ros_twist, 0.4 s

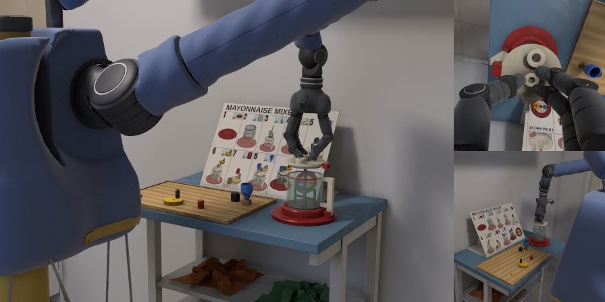R 617 -336 182, -1 3 -100, -27 96 3, 10, tips 0 -17 176, 15 18 178, -15 14 178. Camera -806 -1283 514, 74 64 -19, 66 -75 0

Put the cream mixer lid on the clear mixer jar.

twist: {linear: {x: 0.001, y: 0.000, z: -0.067}, angular: {x: 0.00, y: 0.00, z: 0.00}}
gripper: {position: 0.000}
thumb: {thumb_x: 0.000, thumb_y: 0.000, thumb_z: 0.000}
index: {index_x: 0.000, index_y: 0.000, index_z: 0.000}
middle: {middle_x: 0.000, middle_y: 0.000, middle_z: 0.000}
